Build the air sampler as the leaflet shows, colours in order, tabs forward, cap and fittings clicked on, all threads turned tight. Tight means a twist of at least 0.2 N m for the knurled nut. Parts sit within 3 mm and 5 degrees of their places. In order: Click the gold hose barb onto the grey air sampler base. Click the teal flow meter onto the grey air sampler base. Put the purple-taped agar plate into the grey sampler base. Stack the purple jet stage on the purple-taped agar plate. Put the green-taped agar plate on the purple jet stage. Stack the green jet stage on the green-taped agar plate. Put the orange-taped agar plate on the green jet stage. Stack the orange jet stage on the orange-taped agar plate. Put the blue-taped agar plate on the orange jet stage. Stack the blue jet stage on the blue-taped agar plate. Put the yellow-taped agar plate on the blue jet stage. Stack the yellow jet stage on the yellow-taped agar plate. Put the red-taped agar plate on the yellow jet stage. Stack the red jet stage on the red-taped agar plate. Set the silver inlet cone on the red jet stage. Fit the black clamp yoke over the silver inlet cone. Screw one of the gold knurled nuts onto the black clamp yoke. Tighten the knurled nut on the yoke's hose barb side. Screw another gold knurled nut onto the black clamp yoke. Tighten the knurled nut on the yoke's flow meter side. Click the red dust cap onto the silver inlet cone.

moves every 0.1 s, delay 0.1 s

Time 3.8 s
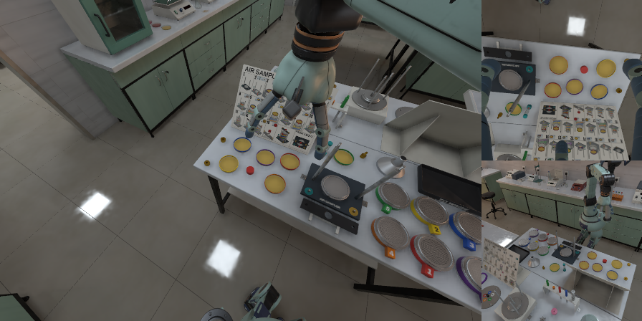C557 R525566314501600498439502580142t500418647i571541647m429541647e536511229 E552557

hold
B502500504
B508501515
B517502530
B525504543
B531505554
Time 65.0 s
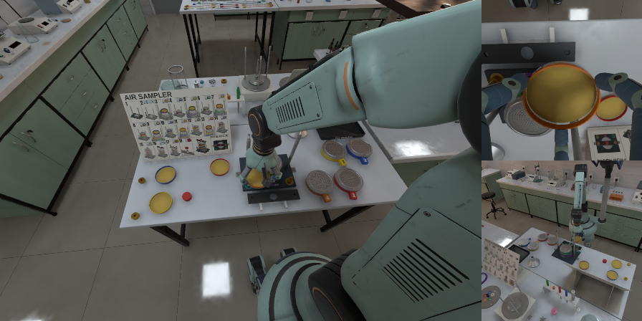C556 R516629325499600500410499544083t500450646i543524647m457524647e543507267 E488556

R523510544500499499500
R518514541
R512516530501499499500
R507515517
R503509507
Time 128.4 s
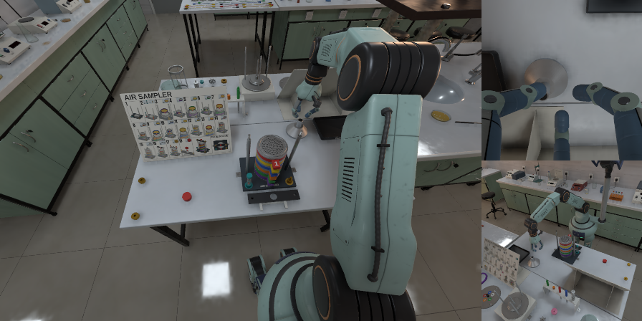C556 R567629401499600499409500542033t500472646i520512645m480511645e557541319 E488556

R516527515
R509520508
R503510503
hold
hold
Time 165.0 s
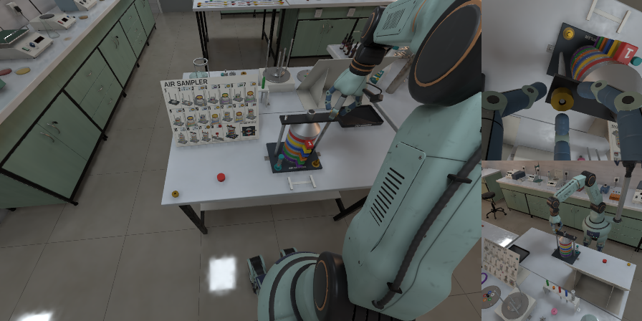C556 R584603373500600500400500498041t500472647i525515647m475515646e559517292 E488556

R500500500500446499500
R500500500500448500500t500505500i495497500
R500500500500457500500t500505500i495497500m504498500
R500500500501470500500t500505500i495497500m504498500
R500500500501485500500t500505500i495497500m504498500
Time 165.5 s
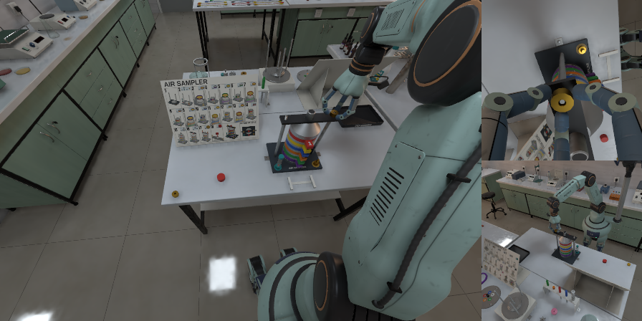C556 R584603373500600500440500420028t500479647i519511647m480512647e559517293 E488556

R500500500500496500500t500505500i499499500m504497500
R500500500t500501500m504497500
Rt500502499i496498498m501499499
R500500500500504500500t500508496i488493494m508495495
R500500500500523500500t500514494i482490491m514492492
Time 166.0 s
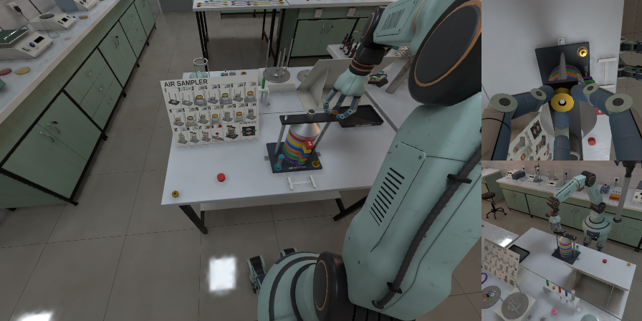C556 R584603373500600500446500416023t500481647i517510647m483510647e559517292 E488556

R500500500500543500500t500515493i481489490m517490491
R500500500500552500500t500515493i480489489m517489490
R499500500500554500500t500516492i478488487m519488488
R499500500500555501500t500518490i476488485m521487486
R500500501500554501500t500519490i475488485m522486486
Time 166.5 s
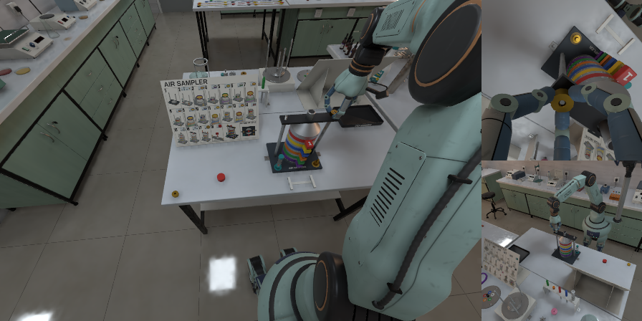C556 R584603373500600500401500484020t500483646i516508647m484510646e559517292 E488556

R500499501499554501500i475488484
R499499501500554501500i474488484
R500500501500555500500
R500499501500555500500
R500499501500555501500
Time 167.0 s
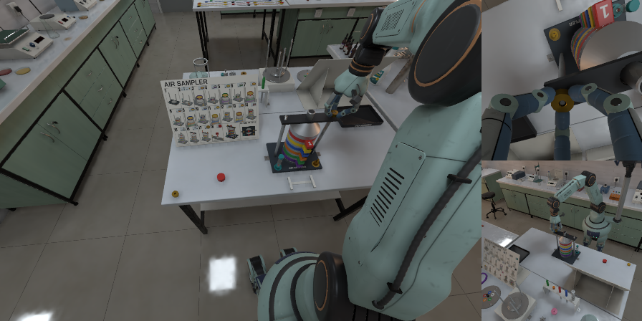C556 R584603372500600500436500577019t500483646i516508646m485510646e559517293 E488556

R500500501500555501500
R500500501500554500500
R501499501500554500500
R501499501500554501500
R501500501500554501500
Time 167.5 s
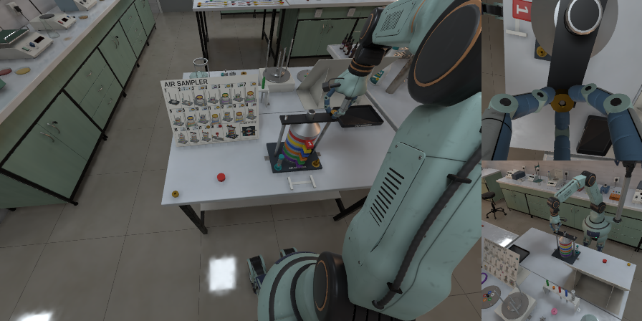C556 R584603372500600500534500594019t500483646i516508646m485510646e559517292 E488556

R501500501500554500500i474489485m522485486
R501499501500554500500
R501499501500554500500
R502500500500554500500
R501500500500555500500
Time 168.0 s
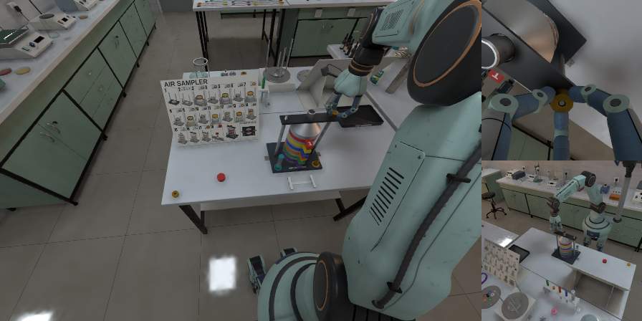C556 R584603373500600500598500519019t500483646i515509647m484509646e559517293 E488556

R501500500500555500500
R501500499500554500500
R501500499500554500500
R501500499500555501500
R500500499500554501500
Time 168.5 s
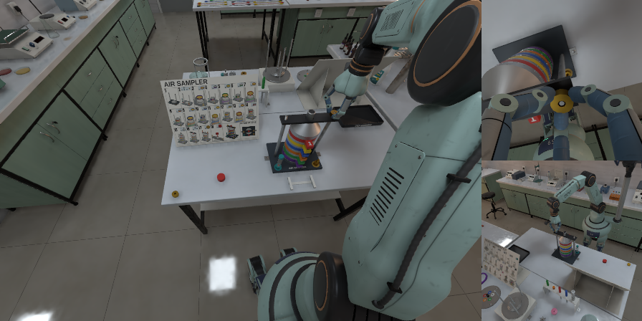C556 R584603373500600500567500426019t500483646i515509647m484509646e559517292 E488556

R500500499500555500500
R500499499500550500500t500514493i481491490m518490490
R500499499500531500500t500505498i493497497m507496497
R500499500500509500500t500499500i501500500m499500500
R499499500500491500500t500497500i503502500m497501500
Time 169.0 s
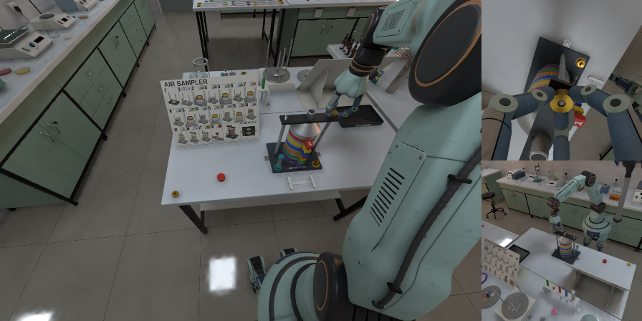C556 R585603373500600500493500400021t500482647i516509647m483509646e559517292 E488556

R500499500500478500500t500495500i504502500m496502500
R500499500500463500500t500490499i509505499m491506500
R500500500500451500500t500491499m494505500
R500501500500446499500t500494500i505503500m496503500
R500500500500446499500t500499500
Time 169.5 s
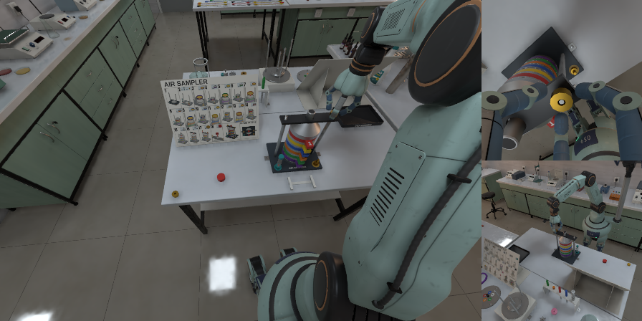C556 R585603373500600500554500416040t500472646i524514646m475514646e559517292 E488556

R500500500500446500500
R500500500500445500500
R500500500501446500500
R500500500501445500500
R500500500500446499500
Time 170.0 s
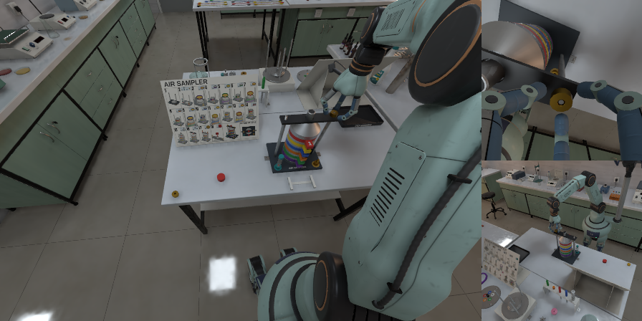C556 R584603373500600500600500504041t500472646i525514647m475514646e559517292 E488556

R500500500500445499500
R500500500500445500500
R500500500500446500500
R500500500500446499500
R500500500500445499500
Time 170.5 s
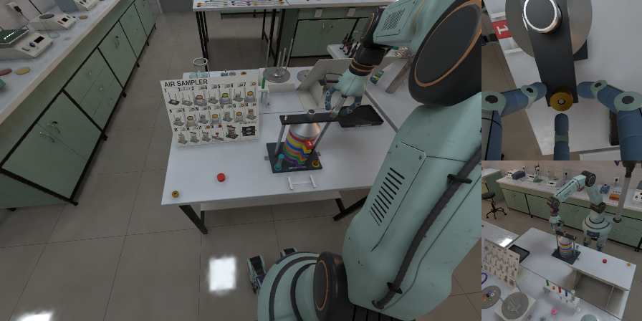C556 R584603373500600500548500588041t500472646i525514647m475514646e559517292 E488556

R500500500500445500500
R500501500500446500500
R500501500500446499500
R500500500500446499500
R500500500500445500500
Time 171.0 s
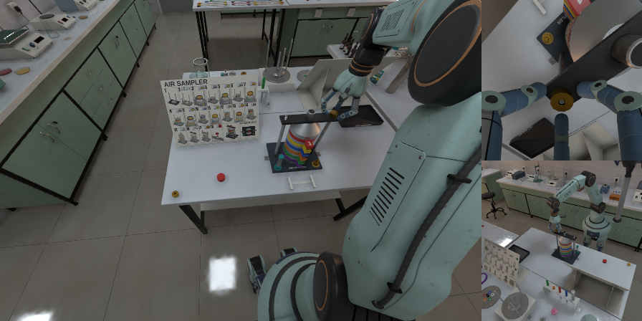C556 R584603373500600500448500585041t500472646i525514647m475514646e559517292 E488556

R500500500500446500500
R500500500500446499500
R500500500501445499500
R500500500500445500500
R500500500500445500500t500504500i495497500m504498500
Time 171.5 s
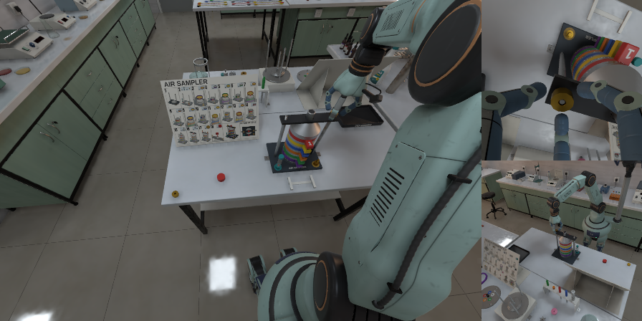C556 R584603373500600500400500498041t500472646i525514647m475514646e559517292 E488556

R500500500500446499500
R500500500501448499500t500504500m504498500
R500500500500458500500t500504500i495497499m504498500
R500500500500470500500t500504500i495497500m504498500
R500500500500485500500t500504500m504498500
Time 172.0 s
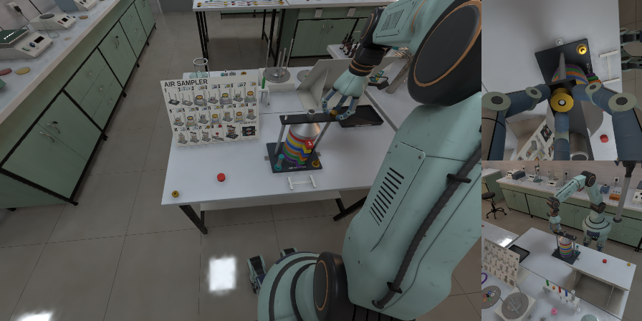C556 R584603373500600500436500423031t500476646i520511647m479512646e559517293 E488556

Rt500504500i496498500m504498500
R500500500500499500500t500504500i500500499m504498500
Rt500499500i498499499m501499500
Rt500506497i489494495m509495495
R500500500500504500500t500512494i482489490m516491490
